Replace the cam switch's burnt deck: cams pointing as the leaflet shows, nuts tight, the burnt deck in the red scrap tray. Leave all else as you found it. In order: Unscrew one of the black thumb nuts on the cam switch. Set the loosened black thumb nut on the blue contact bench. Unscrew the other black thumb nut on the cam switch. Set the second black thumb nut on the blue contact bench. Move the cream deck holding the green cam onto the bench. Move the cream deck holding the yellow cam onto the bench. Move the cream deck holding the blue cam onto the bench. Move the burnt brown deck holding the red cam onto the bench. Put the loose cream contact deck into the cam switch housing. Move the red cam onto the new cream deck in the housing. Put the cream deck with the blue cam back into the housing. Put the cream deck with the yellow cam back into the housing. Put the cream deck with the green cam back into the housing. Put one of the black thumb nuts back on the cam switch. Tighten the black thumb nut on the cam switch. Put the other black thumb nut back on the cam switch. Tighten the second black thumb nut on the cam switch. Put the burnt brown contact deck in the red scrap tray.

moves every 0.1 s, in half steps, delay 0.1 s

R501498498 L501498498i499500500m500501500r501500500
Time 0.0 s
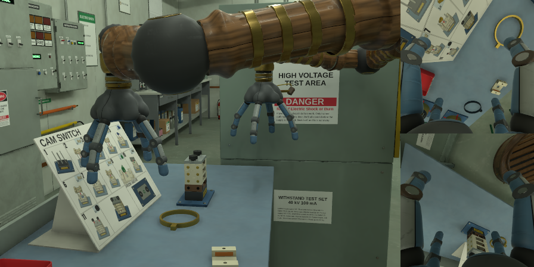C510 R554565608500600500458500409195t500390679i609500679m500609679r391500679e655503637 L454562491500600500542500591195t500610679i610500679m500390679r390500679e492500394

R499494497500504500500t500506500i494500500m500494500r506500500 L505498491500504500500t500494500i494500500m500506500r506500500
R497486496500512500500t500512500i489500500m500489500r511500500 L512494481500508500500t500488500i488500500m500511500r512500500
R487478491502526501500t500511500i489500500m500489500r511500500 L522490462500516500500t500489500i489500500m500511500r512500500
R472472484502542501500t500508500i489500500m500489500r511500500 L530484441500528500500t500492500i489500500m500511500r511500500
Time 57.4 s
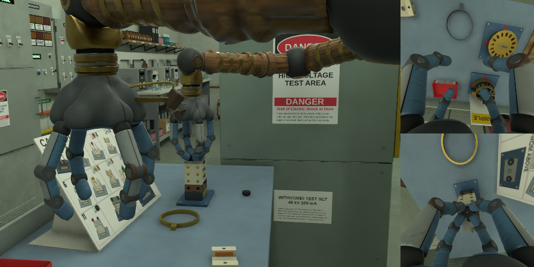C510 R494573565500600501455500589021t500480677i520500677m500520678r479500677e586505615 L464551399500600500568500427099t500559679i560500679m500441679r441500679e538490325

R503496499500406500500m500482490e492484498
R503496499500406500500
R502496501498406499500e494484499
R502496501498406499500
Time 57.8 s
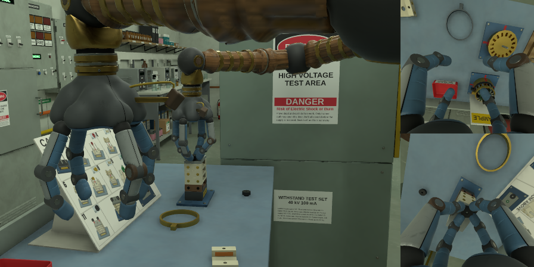C510 R494573565500600500407500538021t500480677i520499677m499520678r479499677e586501616 L464551399500600500568500427099t500559679i560500679m500441679r441500679e538490325

R503496499500406500500e492482498
R503496499500406500500
R502496501500406500500e496482500
R502496501499406502500
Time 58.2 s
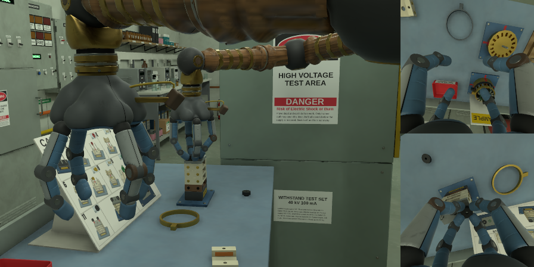C510 R494573565500600500405501467021t500479677i520499677m499520678r479499677e585498616 L464551399500600500568500427099t500559679i560500679m500441679r441500679e538490325

R502496501499406502500
R502496501500406500500e493488496
R502496501500406500500
R502496501500406500500e493488496
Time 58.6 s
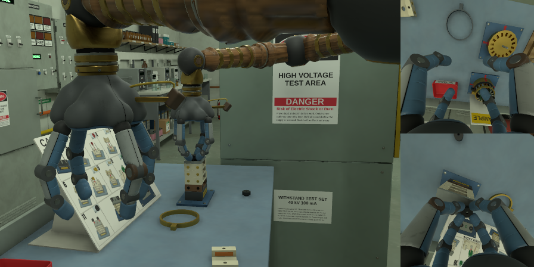C510 R494573565500600500450500413021t500479677i520499678m500520678r480499677e585495617 L464551399500600500568500427099t500559679i560500679m500441679r441500679e538490325

R502496501500406500500
R502496501500406500500e493490496
R502496501500406500500
R502496501499406502500i482502490m499483490r516501491e495494497
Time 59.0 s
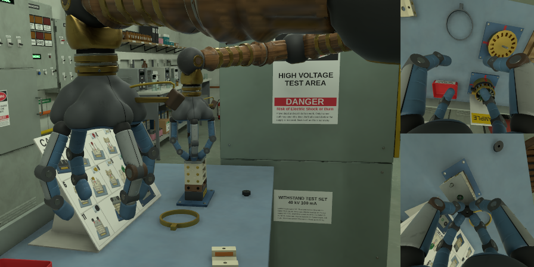C510 R494573565500600500520500402021t500479677i521499678m500520678r480499677e585492617 L464551399500600500568500427099t500559679i560500679m500441679r441500679e538490325

R502496501499406502500
R502496501500406500500e496490498
R503496499500406500500
R503496499500406500500e496490498
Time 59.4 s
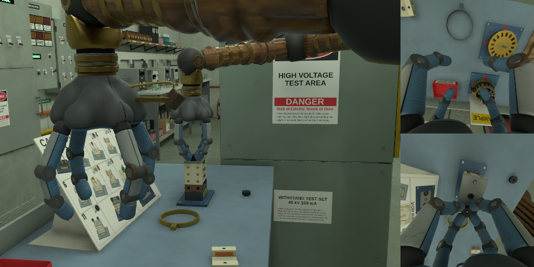C510 R494573565500600500579500439021t500479677i521499678m500520678r480500677e585491617 L464551399500600500568500427099t500559679i560500679m500441679r441500679e538490325

R502496501499406502500
R502496501499406502500
R503496499500412500500e492496494
R503496499500442500500
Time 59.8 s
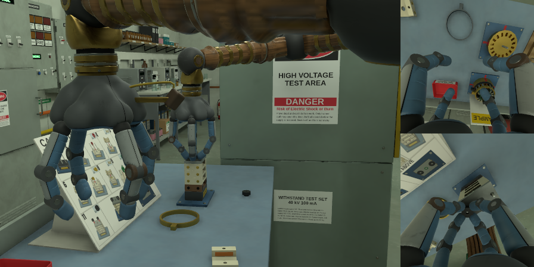C510 R494573565500600500600500506021t500480677i521499678m500520678r480500677e585489617 L464551399500600500568500427099t500559679i560500679m500441679r441500679e538490325

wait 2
Ri482502490m498482490r516499491
Rt500508496i485502492m498486492r513499493
Rt500503498i494501497m499494497r505500497
R502498501500504500500t500499500i501500500m500501500r499500500
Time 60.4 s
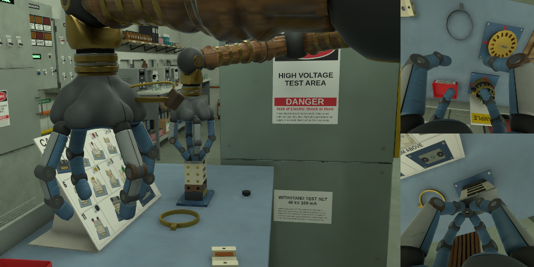C510 R494573565500600500597500523021t500480677i521500678m500521678r480500677e584488617 L464551399500600500568500427099t500559679i560500679m500441679r441500679e538490325

R503498499500516500500t500499500i501500500m500501500r499500500
R503498499499534502500t500498500i502500500m500501500r499500500
R502498501499558502500t500498500i502500500m500501500r498500500e498502499
R504498502500582500500t500497500i502500499m500502499r497500500
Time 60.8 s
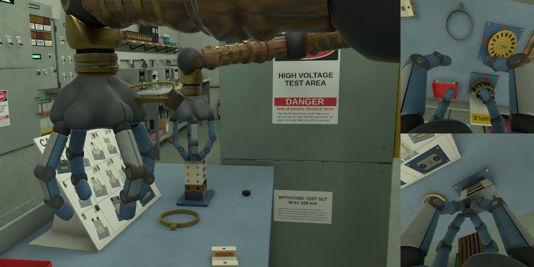C510 R494572565500600500600500505026t500478677i524499678m501523679r478500677e584489617 L464551399500600500568500427099t500559679i560500679m500441679r441500679e538490325

R504498502500594500500t500499500m499503499
R502500501500594500500m499502499e496510495
R504500502500594500500m500501500r499500500
R504498500500594500500t500498501i502501501m500502501r498500501e494508495
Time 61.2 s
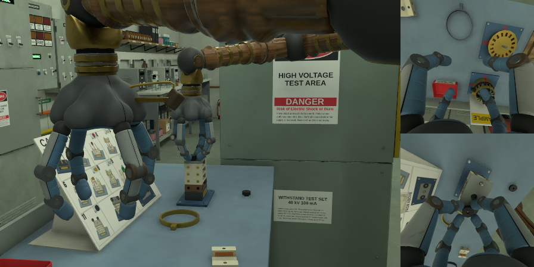C510 R494572565500600500580500440030t500476677i525499678m500526677r476500677e585490617 L464551399500600500568500427099t500559679i560500679m500441679r441500679e538490325

R504498500500596500500t500497501i503501501m500502501r497500501
R502498501500596500500t500496501m500502501r497500501e496508495
R502500501500594500500t500497501m500502501r497500501
R502498501500594500500
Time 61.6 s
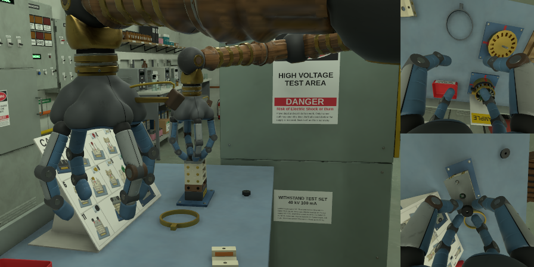C510 R494572565500600500519500402035t500473678i528500678m500527678r473500678e585492617 L464551399500600500568500427099t500559679i560500679m500441679r441500679e538490325

R504500500500594500500i501500500m500501500
R504498502500594500500
R502498501500594500500
R502498501500594500500
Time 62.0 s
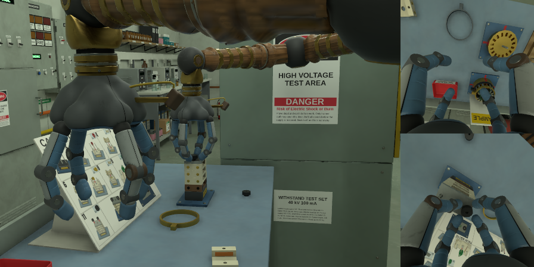C510 R494572565500600500450500413037t500472678i529500678m500528679r472500679e585496617 L464551399500600500568500427099t500559679i560500679m500441679r441500679e538490325

R504500500500594500500e496518494
R504500502500594500500
R502498501500594500500e496514494
R503500499500594500500
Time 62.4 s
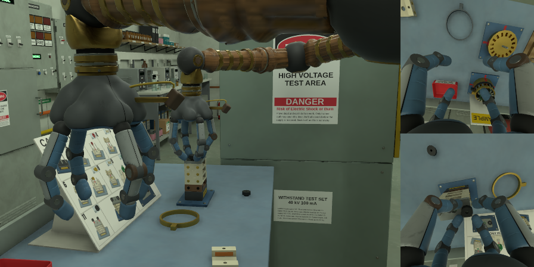C510 R494572565500600500405500468037t500472678i529500678m500528679r472500679e586500616 L464551399500600500568500427099t500559679i560500679m500441679r441500679e538490325

R504498500500594500500e498516495
R504498502500596500500
R502498501502596501500e496516494
R503500499500594500500
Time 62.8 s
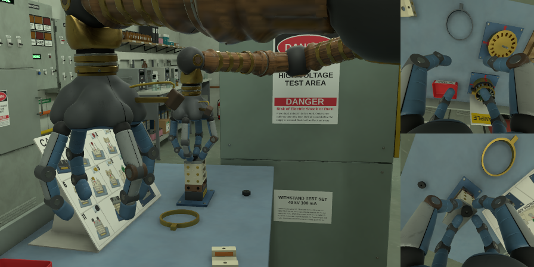C510 R494572565501600500408500539037t500472678i529500678m500528679r472500679e586504615 L464551399500600500568500427099t500559679i560500679m500441679r441500679e538490325

R504498502499594502500e498516495
R504498502500594500500
R504498502500594500500
R503500499500594500500e497524489
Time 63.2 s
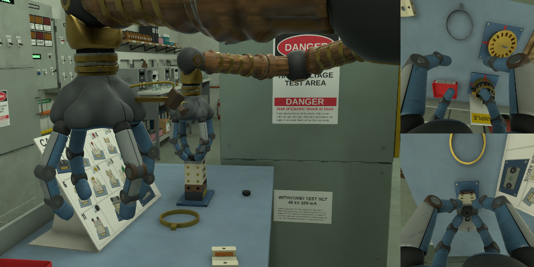C510 R494572565501600500456500590037t500472678i529500678m500528679r472500679e586507614 L464551399500600500568500427099t500559679i560500679m500441679r441500679e538490325

R502500501502594501500
R504498502502594501500e498522490
R504500500500594500500
R504498502500588500500e497520489
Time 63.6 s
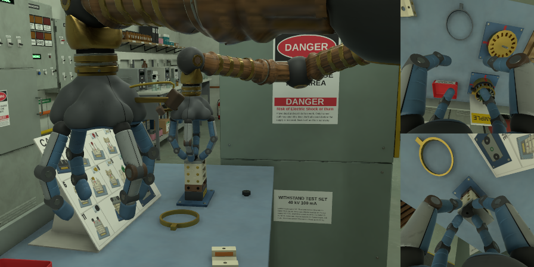C510 R494572565500600500527500596037t500472678i529500678m500528679r472500679e586513613 L464551399500600500568500427099t500559679i560500679m500441679r441500679e538490325

R503500499500554500500
R502498501502518501500
hold
hold
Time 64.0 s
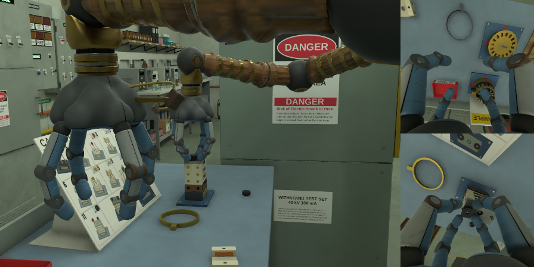C510 R494572565500600500557500582037t500472678i529500678m500528679r472500679e587516612 L464551399500600500568500427099t500559679i560500679m500441679r441500679e538490325

Rt500502500i498500500m500498500r503500500
R504498502499498502500t500504500i496500500m500495500r505500500
R504498502499494502500t500504500r505500500
R503500499500490500500t500504500i496500500m500495500r505500500
R503500499500480500500t500504500i496500500m500495500r505500500
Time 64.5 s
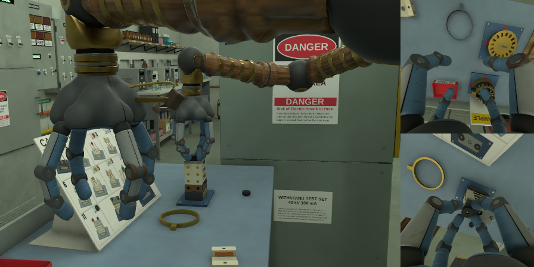C510 R494572565500600500555500583030t500475679i526500679m500525679r476500679e587516612 L464551399500600500568500427099t500559679i560500679m500441679r441500679e538490325

R502498501500464500500t500504500i496500500
R504498502500438500500t500500499i498500499m500497498r503500498e494480504
R502498501500414500500t500504498i493500496m501491495r509501495
R502498501500404500500t500509495i485500492m501484491r516501491e495472506
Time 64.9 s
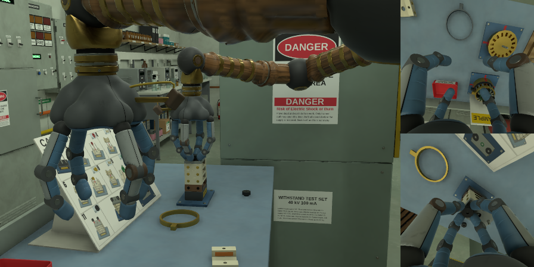C510 R494572565500600500529500596025t500478679i523500679m499523679r478499680e587514613 L464551399500600500568500427099t500559679i560500679m500441679r441500679e538490325

R502498501498404499500t500512493i482500490m501480489r520501488
R502496501498406499500e494476504
R502496501500406500500t500510494
R502496501499406502500i484501491e493480501
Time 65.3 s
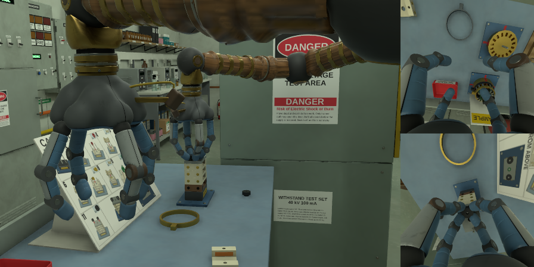C510 R494573565501600500458500591021t500480677i521499677m500521678r480499678e586508614 L464551399500600500568500427099t500559679i560500679m500441679r441500679e538490325

R502496501497406501500
R502496501500406500500m500482490e493480501
R501496498500406500500
R501496498500406500500e492482498
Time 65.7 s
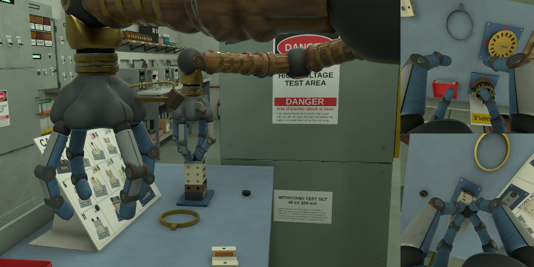C510 R494573565500600500409500541021t500480677i521499677m500520678r480499678e586504615 L464551399500600500568500427099t500559679i560500679m500441679r441500679e538490325

R503496499500406500500
R503496499500406500500e492482498
R503496499498406499500
R503496499498406499500e494484499
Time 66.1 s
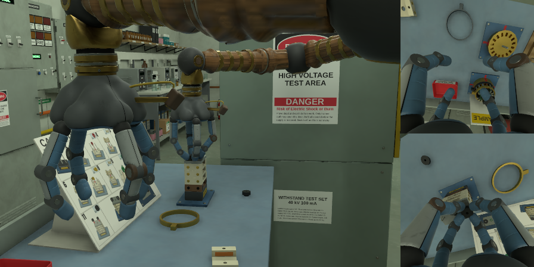C510 R494573565500600501404500471021t500480677i521499677m500520678r480499678e586500616 L464551399500600500568500427099t500559679i560500679m500441679r441500679e538490325

R503496499499406502500
R503496499499406502500e494484499
R503496499500406500500t500511494i484502491m499483491
R501496498500406500500
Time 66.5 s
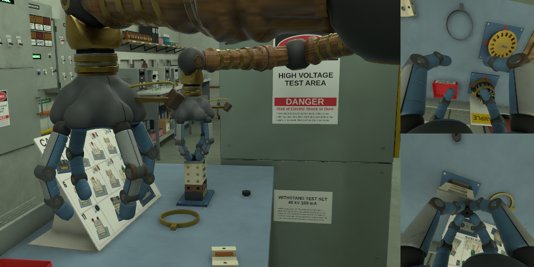C510 R494573565500600500447500415021t500480677i521499677m500520678r480499678e586497617 L464551399500600500568500427099t500559679i560500679m500441679r441500679e538490325

R503496499500406500500e493490496
R503496499500406500500
R503496499500406500500e493490496
R503496499499406502500e493488496
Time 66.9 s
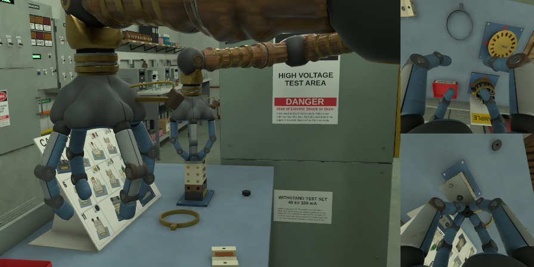C510 R494573565500600500516500401021t500480677i521499677m500520678r480499678e585495617 L464551399500600500568500427099t500559679i560500679m500441679r441500679e538490325

R503498499499406502500
R503498499499406502500e493492496
R503496499500406500500m498483490r518500490
R503496499500406500500e493492496
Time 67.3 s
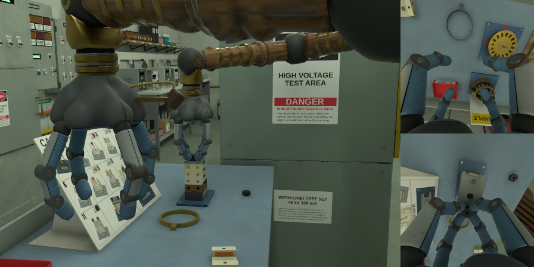C510 R494573565500600500577500436021t500480677i521499677m500520678r480499678e585492617 L464551399500600500568500427099t500559679i560500679m500441679r441500679e538490325

R503498499499406502500
R503498499499406502500e495492497
R502496501500418500500
R502498501500454500500
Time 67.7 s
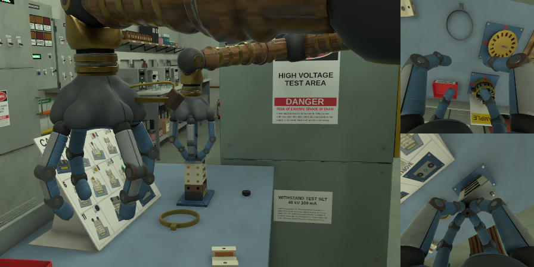C510 R494573565500600500600500502021t500480677i521499677m500520678r480499678e585490617 L464551399500600500568500427099t500559679i560500679m500441679r441500679e538490325

hold
hold
Rt500509495i485501491m499484491r516500491
R503498499500504500500t500504498i493500497m499493497r507500497
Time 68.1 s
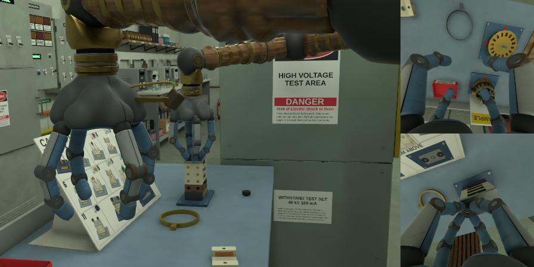C510 R494573565500600500597500523021t500480677i521500677m499521678r480499678e584490617 L464551399500600500568500427099t500559679i560500679m500441679r441500679e538490325

R503498499500518500500t500499500i501500500m500501500r499500500
R503498499499536502500
R502498501499562502500t500498500i501501500m499501500r498499500e500504500
R504498502500584500500t500498500i501501500m499501500r498499500
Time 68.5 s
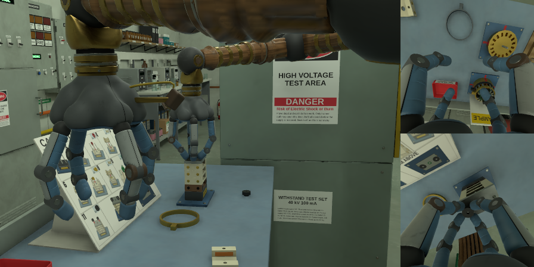C510 R494572565500600500600500504025t500479677i523499678m500523679r479499678e584490617 L464551399500600500568500427099t500559679i560500679m500441679r441500679e538490325

R504498502500594500500t500496500i503501499m499503499r496500500
R504498502500596500500i504500499m499503499e499508497
R504500500500596500500
R503500499500594500500t500499500i502500500m500503500r497500500e500526496
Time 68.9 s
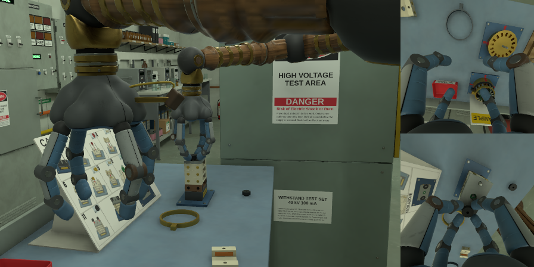C510 R494572565500600500578500438031t500475677i526500677m499526678r475499678e585492617 L464551399500600500568500427099t500559679i560500679m500441679r441500679e538490325

R502500501500594500500t500498501i501500501m501502501r497500500
R503498504500594500500t500497502i501500502r497501501
R504498502500594500500
R503500499500594500500i501500501e495516493
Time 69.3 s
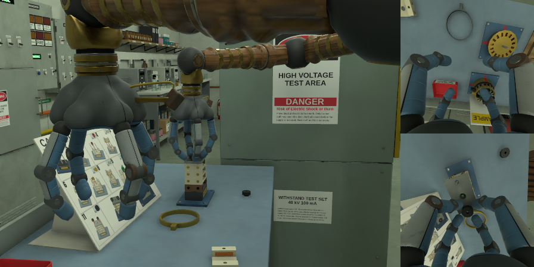C510 R494572565500600500518500402036t500472679i528500679m500528679r472500678e585497617 L464551399500600500568500427099t500559679i560500679m500441679r441500679e538490325

R503500499500594500500m500501500
R502498501500594500500e495514493
R504498502500596500500
R504498502500596500500e495514493
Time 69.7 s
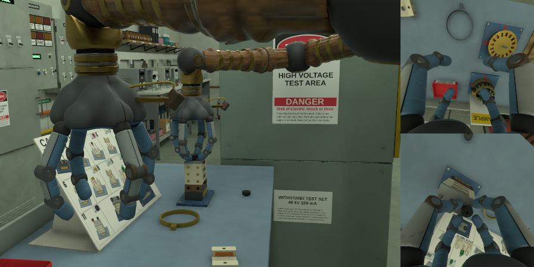C510 R494572565500600500448500414038t500472679i529500679m500529679r472500679e586500616 L464551399500600500568500427099t500559679i560500679m500441679r441500679e538490325

R504500500500594500500
R502498501500594500500e496514494
R502498501500594500500
R502498501500594500500
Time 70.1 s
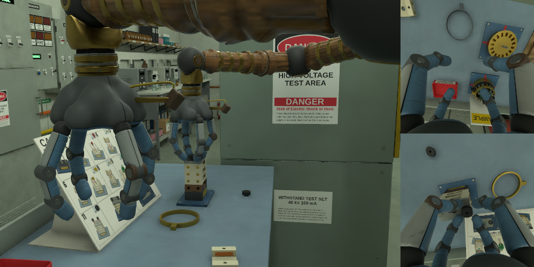C510 R494572565500600500405500470038t500472679i529500679m500529679r472500679e586503615 L464551399500600500568500427099t500559679i560500679m500441679r441500679e538490325

R504500500500594500500e497522492
R504500502500594500500
R504498502500594500500e497518492
R503498499500594500500
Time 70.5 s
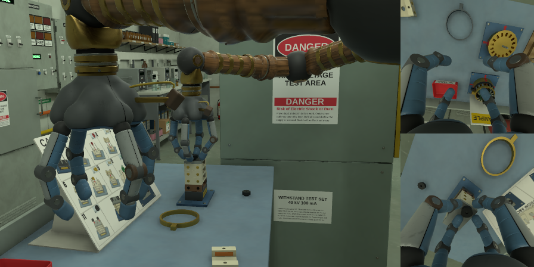C510 R494572565501600500409501540038t500472679i529500679m500529679r472500679e586508614 L464551399500600500568500427099t500559679i560500679m500441679r441500679e538490325

R503498499502594501500e496518491
R504500500502594501500
R502498501500594500500e498522490
R502500501500596500500
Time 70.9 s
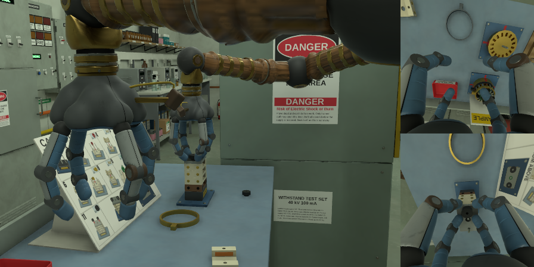C510 R494572565500600500458500591038t500472679i529500679m500529679r472500679e586513613 L464551399500600500568500427099t500559679i560500679m500441679r441500679e538490325

R504500502500596500500e497524487
R504500502500594500500
R502498501502596501500e498526486
R503498499502586501500
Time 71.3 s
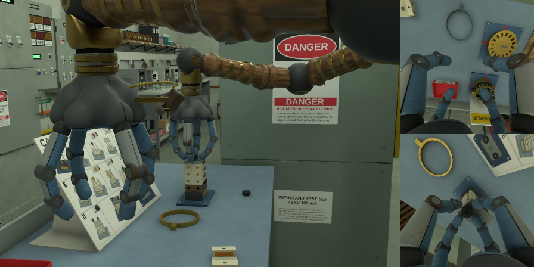C510 R494572565501600499529500596038t500472679i529500679m500529679r472500679e587518611 L464551399500600500568500427099t500559679i560500679m500441679r441500679e538490325

R503498499500548500500
R504500500500514500500
hold
hold
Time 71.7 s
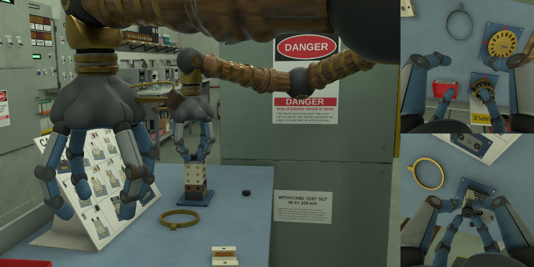C510 R494572565501600500557500582038t500472679i529500679m500529679r472500679e587522609 L464551399500600500568500427099t500559679i560500679m500441679r441500679e538490325

R502498501t500504500i496500500m500496500r504500500
R502498501500498500500t500506500i494500500m500495500r505500500
R502498501499494502500m500495500r505500500
R504498502499490502500t500505500i494500500m500495500r506500500
R504498502500480500500t500501500i498500500m500497500r502500500e496490503
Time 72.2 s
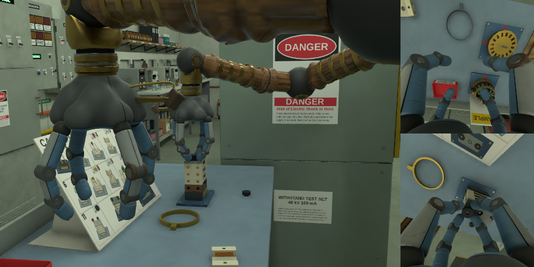C510 R494572565500600500556500583028t500477679i524500679m500525679r476500679e587522609 L464551399500600500568500427099t500559679i560500679m500441679r441500679e538490325

R503498499500464500500t500504498i494500497m500494497r506500497
R503498499500438500500t500509495i486500492m500487493r513500493e495478506
R502498501500414500500t500514493i480500489m500481489r519500489
R502498501500402500500t500513493i481500489m500481489r519500489e495470509
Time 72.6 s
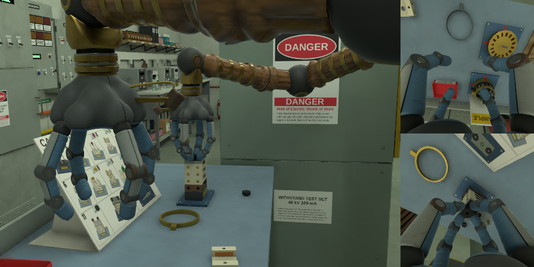C510 R494573565500600500529500596023t500480678i521500679m500522678r479500679e587519610 L464551399500600500568500427099t500559679i560500679m500441679r441500679e538490325

R504496502499402502500t500512493
R504496502499402502500e495472509
R502496501500404500500
R502496501500406500500e492476503
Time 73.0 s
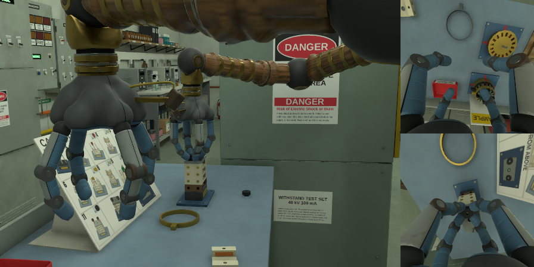C510 R494573565500600500457500590021t500481678i520500678m500521678r479500678e587513613 L464551399500600500568500427099t500559679i560500679m500441679r441500679e538490325

R502496501500406500500
R502496501500406500500e494476504
R502496501498406499500
R502496501498406499500e495480502
